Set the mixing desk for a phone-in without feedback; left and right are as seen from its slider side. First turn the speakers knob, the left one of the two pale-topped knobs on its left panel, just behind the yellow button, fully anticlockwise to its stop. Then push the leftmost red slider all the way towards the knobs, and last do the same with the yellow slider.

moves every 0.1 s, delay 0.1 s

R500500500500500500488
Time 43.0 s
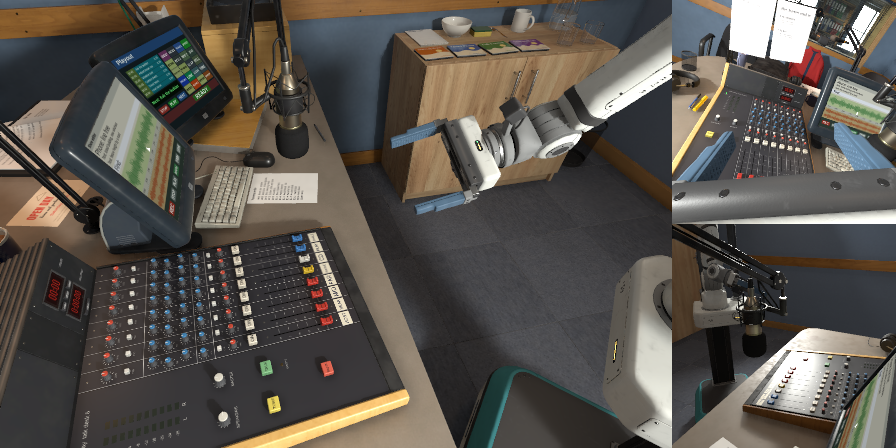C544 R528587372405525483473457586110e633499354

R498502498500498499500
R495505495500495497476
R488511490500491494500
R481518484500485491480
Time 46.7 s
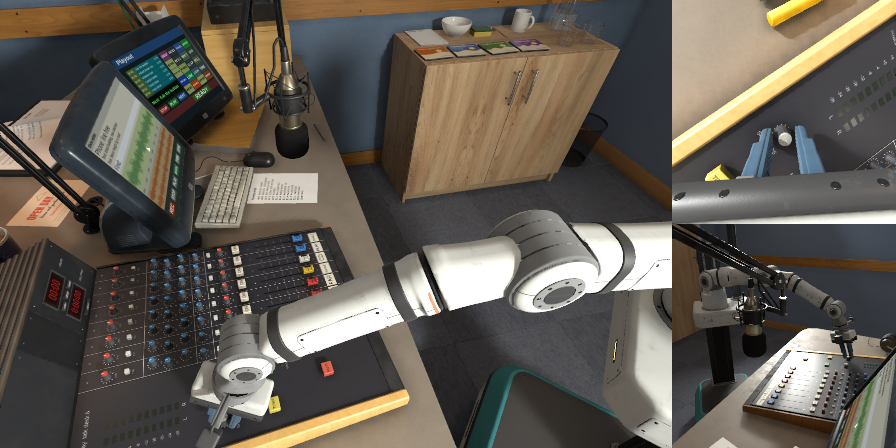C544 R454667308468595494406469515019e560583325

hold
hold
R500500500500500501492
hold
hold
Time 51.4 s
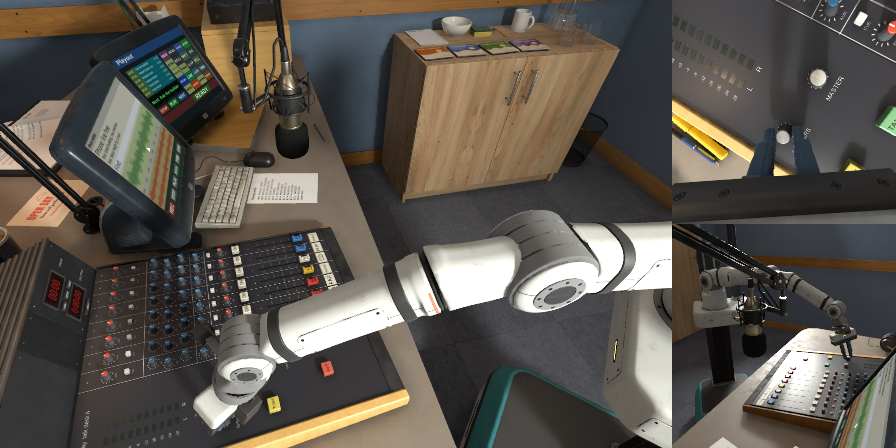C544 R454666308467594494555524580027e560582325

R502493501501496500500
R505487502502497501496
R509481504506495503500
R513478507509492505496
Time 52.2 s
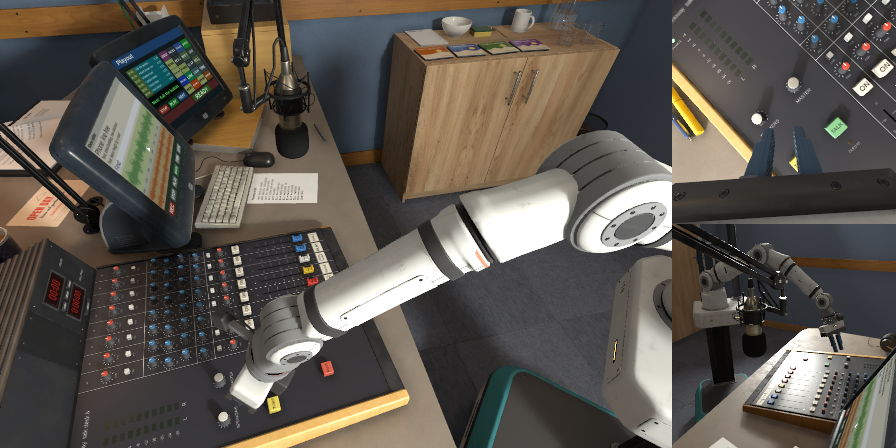C544 R465656318457590505531510595018e567557326

R540503547510483505496
R540503547508482505496
R540504547506483505496
R540504546504484506497
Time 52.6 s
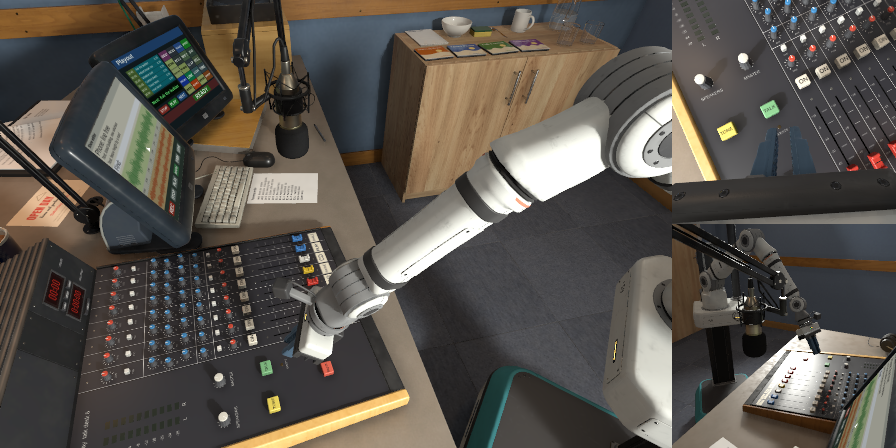C544 R484658341447585504502497600010e576538339

R539505545501484506497
R538507541499485506500
R533513532497485506497
R526517522496486505500
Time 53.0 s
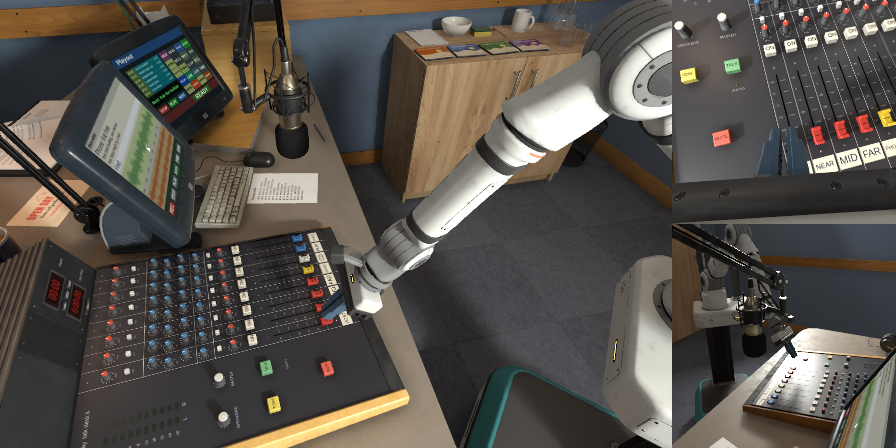C544 R498660357440580492482496598001e580534351

R518517512496489503500
R512514505497493502500
R506508501
hold
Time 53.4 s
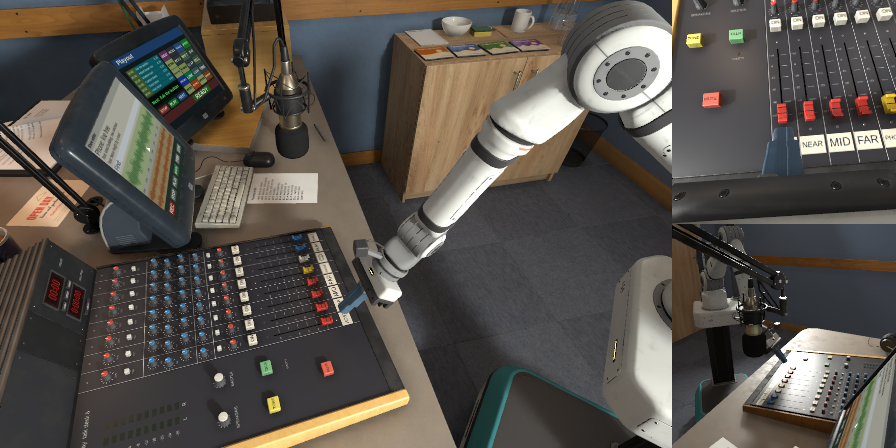C544 R505666361439576479468500595000e580538362

hold
hold
R498505499500499500500
R495510498
R491511496
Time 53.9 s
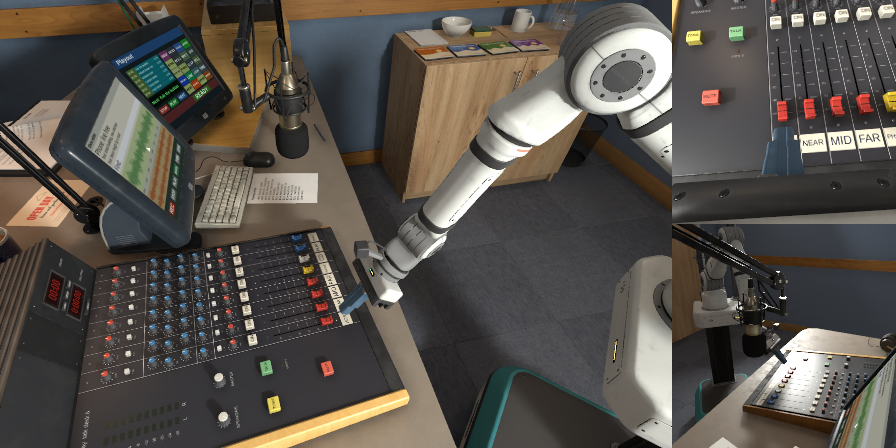C544 R505667361439576479467500595000e579539363

R488508495
R485503495
R482499494
R477498492
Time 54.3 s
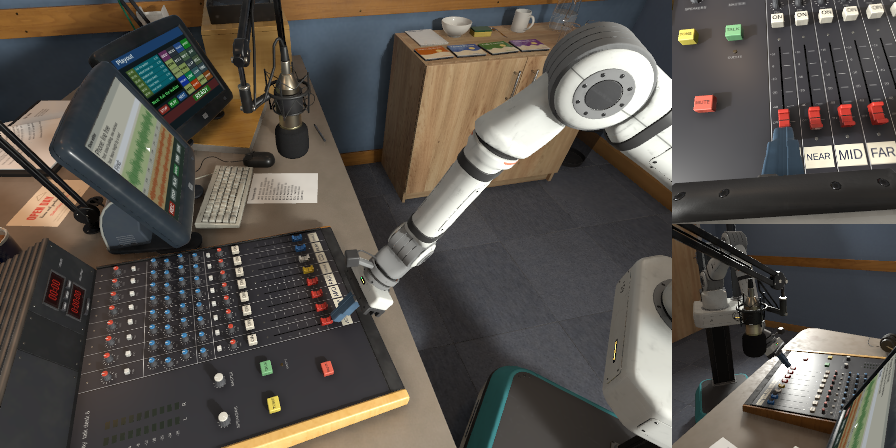C544 R499671359439576479467500594000e576544361

R472498490
R470498490
R470498490
R471498490
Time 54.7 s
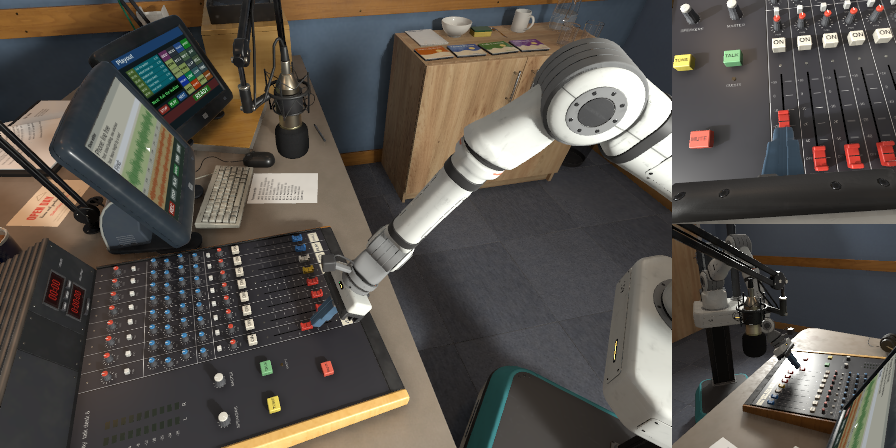C544 R487670355439576479467500594000e572548357

R472498491
R479499493
R487499495
R494500498
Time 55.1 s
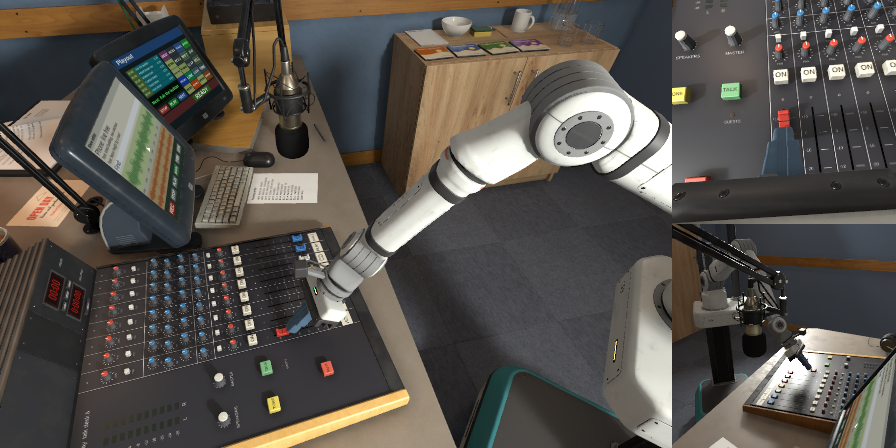C544 R477669352439576479467500594000e570551355

hold
hold
R502497501
R509493504
